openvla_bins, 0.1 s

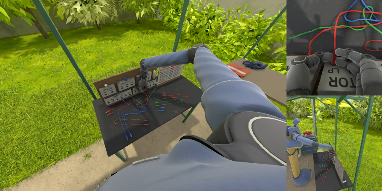R 1 -58 1135, -2 62 78, -86 38 -33, 5, tips 0 -15 158, 15 12 159, -15 14 160. Base. Head -23 49. Camera 909, 0 -65 -76

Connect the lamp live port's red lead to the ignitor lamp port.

128 128 128 128 128 128 46 128 127 127 128 128 128 128 129 128 128 128 128 128 128
